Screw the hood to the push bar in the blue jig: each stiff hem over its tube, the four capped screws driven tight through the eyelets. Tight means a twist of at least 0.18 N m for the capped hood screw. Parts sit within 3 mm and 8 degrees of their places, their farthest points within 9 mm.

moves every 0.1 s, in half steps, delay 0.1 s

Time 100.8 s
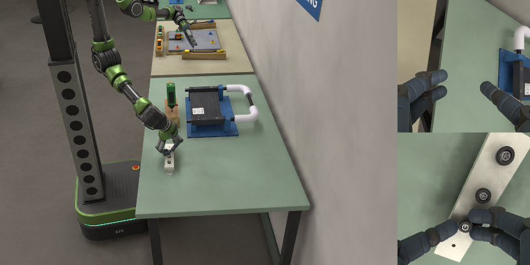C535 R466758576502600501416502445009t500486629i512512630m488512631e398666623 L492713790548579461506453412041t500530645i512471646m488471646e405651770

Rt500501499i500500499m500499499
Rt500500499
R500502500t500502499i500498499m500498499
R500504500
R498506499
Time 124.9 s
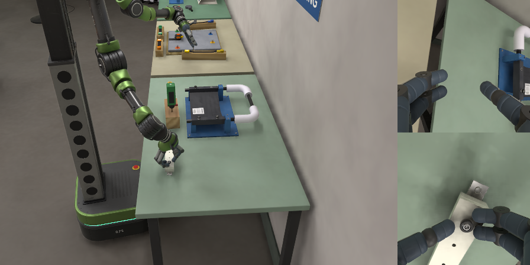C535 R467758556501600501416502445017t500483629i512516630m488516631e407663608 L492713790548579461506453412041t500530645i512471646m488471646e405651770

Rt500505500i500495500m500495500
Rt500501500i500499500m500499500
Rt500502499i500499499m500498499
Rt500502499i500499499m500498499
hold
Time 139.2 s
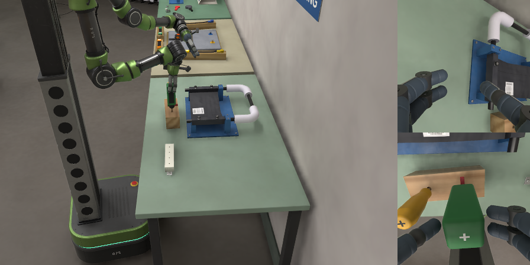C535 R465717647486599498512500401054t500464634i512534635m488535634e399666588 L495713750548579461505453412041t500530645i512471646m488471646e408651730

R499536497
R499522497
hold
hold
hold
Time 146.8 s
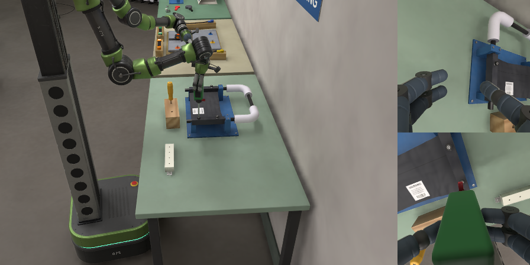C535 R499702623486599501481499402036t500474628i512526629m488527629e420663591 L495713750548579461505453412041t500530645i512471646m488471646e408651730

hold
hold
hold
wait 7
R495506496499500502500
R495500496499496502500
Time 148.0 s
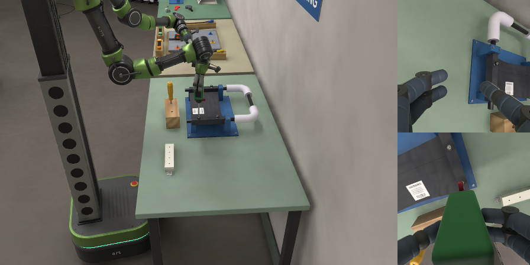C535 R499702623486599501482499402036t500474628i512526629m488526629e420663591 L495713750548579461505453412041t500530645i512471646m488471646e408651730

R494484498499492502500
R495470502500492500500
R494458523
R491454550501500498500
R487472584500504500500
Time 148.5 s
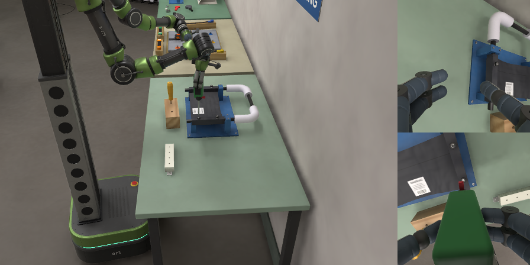C535 R499697626486599500487499401036t500473628i512526630m488526629e422662592 L496713750548579461505453412041t500530645i512471646m488471646e408651730

R486486612500506500500
R486496629500506500500
R486500633500508500500
R485502633501508498500
R485500633503508499500
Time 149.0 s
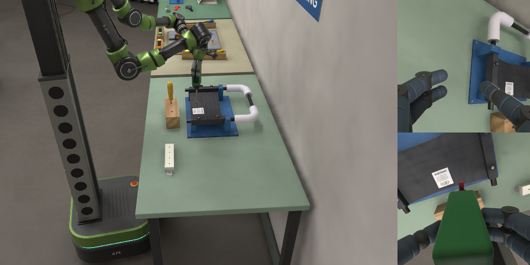C535 R497696652486599500482498402036t500473628i512526630m488526629e425661600 L496713750548579461505453412041t500530645i512471646m488471646e408651730

R483500632503506499500
R485498633503506499500
R485500633503506499500
R485500631503508499500
R485500620
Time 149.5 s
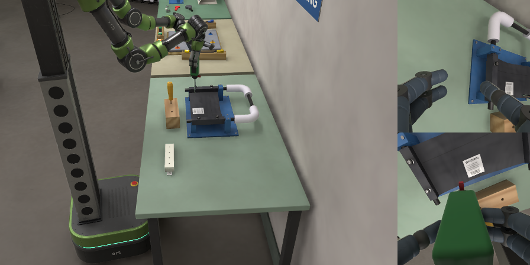C535 R494696681486599501477498403036t500473628i512526630m488526629e429657612 L495713750548579461505453412041t500530645i512471646m488471646e408651730

R487498602501506498500
R490498575t500519492i500483491
R493498549
R494498523
R497496508
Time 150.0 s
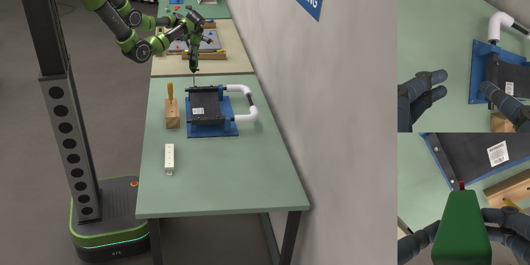C535 R492697697487599502475498403036t500473629i512525629m488525629e432653620 L496713750548579461505453412041t500530645i512471646m488471646e408651730

hold
hold
hold
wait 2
R502500507504500499500
R505502515506500500500
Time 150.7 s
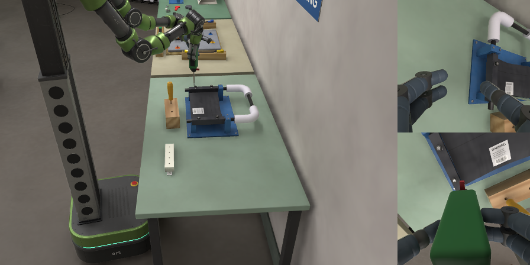C535 R492697698487599502475499403036t500472629i512525629m488525629e432652620 L496713750548579461505453412041t500530645i512471646m488471646e408651730

R507508522508500501500
R507514522
R503518516504500499500
R502518507
R498516499
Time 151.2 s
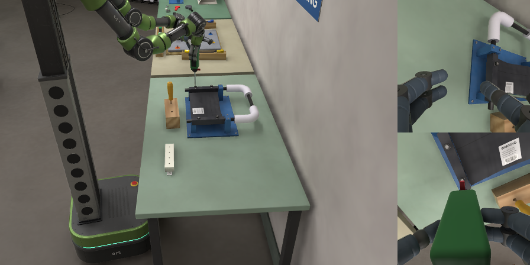C535 R494700702487599506475503403036t500472629i512525629m488525629e434651622 L496713750548579461505453412041t500530645i512471646m488471646e408651730

R497518497t500520490i500484494
R496518494
hold
R496518494
R496518494499500502500
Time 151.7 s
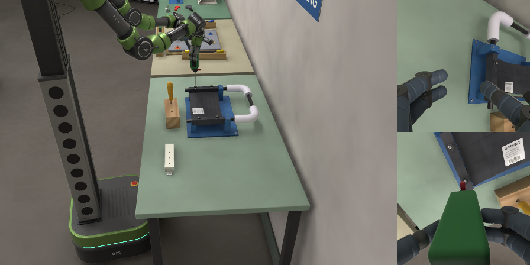C535 R494700703487599507475504403036t500472629i512525629m488525628e434651622 L495713750548579461505453412041t500530645i512471646m488471646e408651730

hold
hold
R494518494
hold
hold
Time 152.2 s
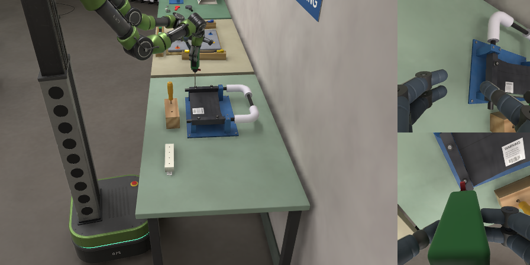C535 R494700703487599507475503403036t500472629i512525629m488525628e434651623 L495713750548579461505453412041t500530645i512471646m488471646e408651730

hold
R494518494
hold
hold
hold
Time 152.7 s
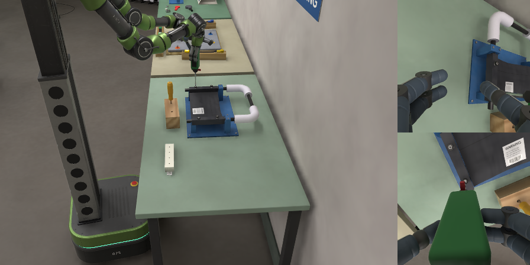C535 R494701703487599507475504403036t500473629i512525628m488525628e434651622 L495713750548579461505453412041t500530645i512471646m488471646e408651730

hold
R496516494m500485495
hold
hold
R494516494
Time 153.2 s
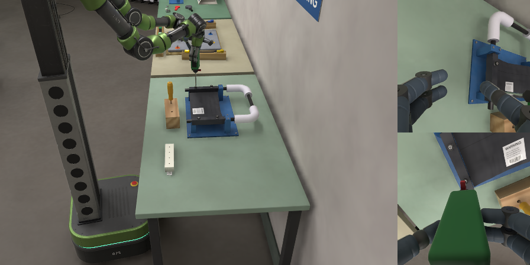C535 R494701703487599507475503403036t500473629i512525629m488525628e434651622 L495713750548579461505453412041t500530645i512471646m488471646e408651730

R496516494
hold
R496514494
hold
hold
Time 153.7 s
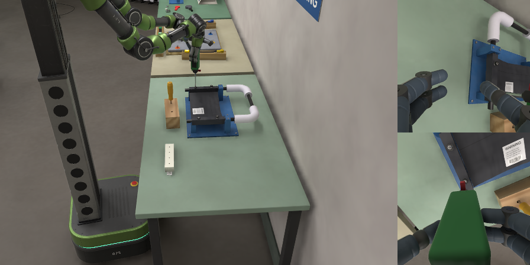C535 R494701703487599507475503403036t500473629i512525629m488525629e434651622 L495713750548579461505453412041t500530645i512471646m488471646e408651730

hold
hold
hold
hold
hold
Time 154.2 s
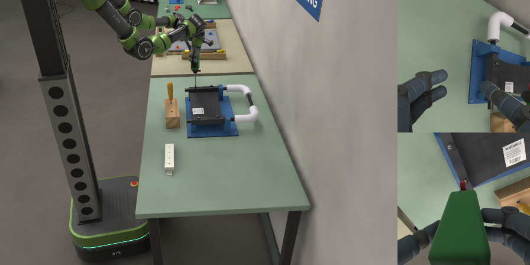C535 R494702703487599507475503403036t500473629i512525629m488526628e434651622 L495713750548579461505453412041t500530645i512471646m488471646e408651730

hold
hold
hold
hold
R496508494500502500500
R496502494500498500500
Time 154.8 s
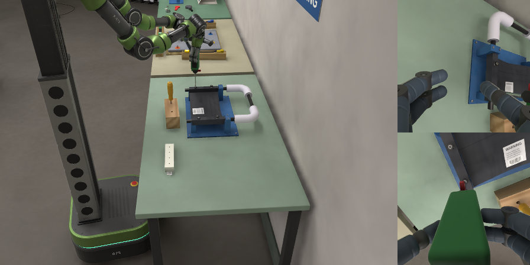C535 R494702703487599507476503403036t500473629i512525629m488526628e434651623 L495713750548579461505453412041t500530645i512471646m488471646e408651730

R496490494499494502500
R498476495499492502500
R508462494
R526450492503500499500t500521490
R554462485503506499500
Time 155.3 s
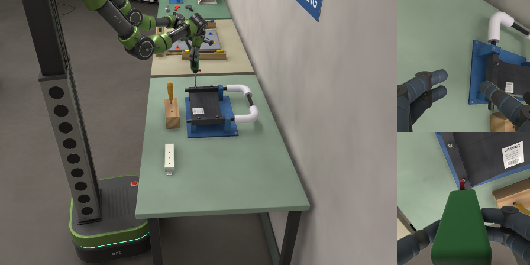C535 R495700703486599505481503402036t500473629i512525630m488525629e435650623 L496713750548579461505453412041t500530645i512471646m488471646e408652730

R579484481503510499500
R590500481500512500500
R584504483500510500500
R562502488
R539500491501504498500
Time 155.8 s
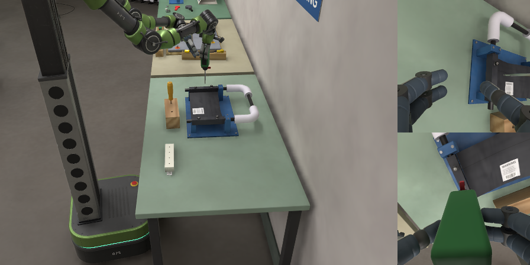C535 R510696700486599507475503403036t500473629i512525630m488526629e444644625 L496713750548579461505453412041t500530645i512471646m488471646e408651730

R517496493
R505496493501502498500
hold
hold
hold
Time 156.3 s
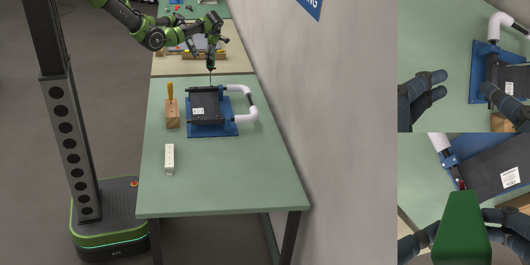C535 R515696699487599507473504404036t500473629i512525630m488526629e448642625 L495713750548579461505453412041t500530645i512471646m488471646e408652729

hold
hold
hold
hold
hold
R499500508
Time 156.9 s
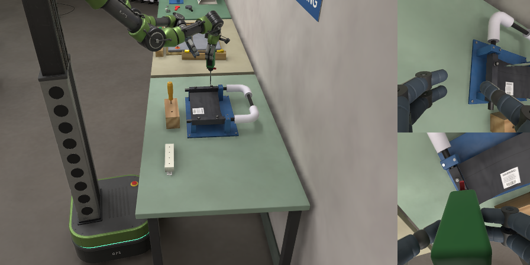C535 R515696699487599507473504404036t500473629i512525630m488526629e448642625 L496713750548579461505453412041t500530645i512471646m488471646e408652730

R504504518
R505508527497500501500
R506512525
R502518518
R500518506
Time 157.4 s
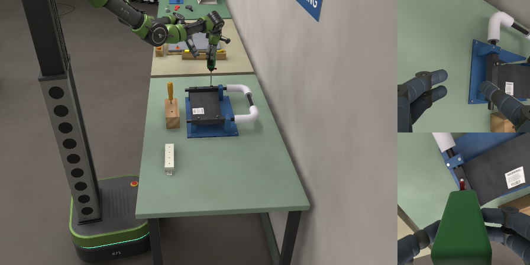C535 R516699703486599506473502404036t500473629i512525630m488526629e450638629 L496713750548579461505453412041t500530645i512471646m488471646e408651730

R498516499
R496518494
hold
R495518496
hold
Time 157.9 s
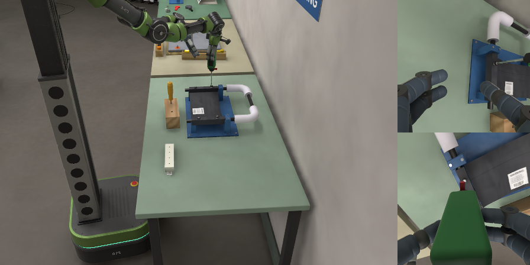C535 R517700704487599507473503404036t500473629i512525629m488526629e452635630 L495713750548578461505453412041t500530645i512471646m488471646e408651730

R496518494
hold
hold
R494518494
hold
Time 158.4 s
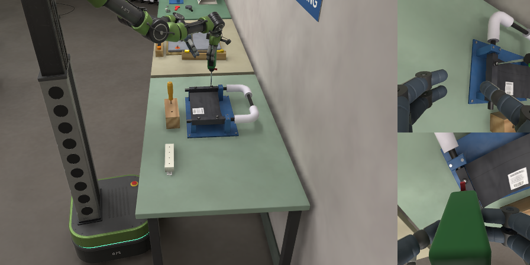C535 R517700704487599506473503404036t500473629i512526629m488526628e452635630 L495713750548579461505453412041t500530645i512471646m488471646e408651730

hold
hold
R494518494
hold
hold
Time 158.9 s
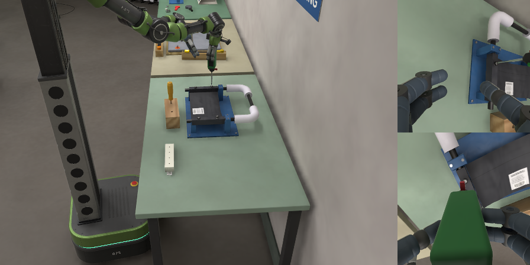C535 R517700705487599507473503404036t500473628i512526629m488526629e452635630 L495713750548579461505453412041t500530645i512471646m488471646e408651730

hold
Rt500520489i500484495
R494516494
R494516494
hold
